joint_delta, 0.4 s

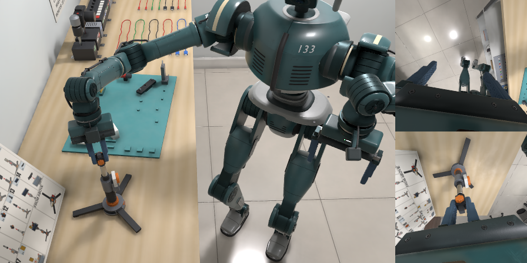R joints 69 44 -49 73 74 -98 -28, 577 -314 242, 14 19 -97, -76 65 1, 21. L joints 129 57 -107 112 -65 98 -127, 387 253 372, 0 0 -100, 0 -100 0, 110. Torso joints 394. Base. Camera 1003 269 1025, -59 -37 -71, -53 85 0

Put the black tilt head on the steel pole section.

R492500501500500507499479 L500499500499500500500500 B500500500
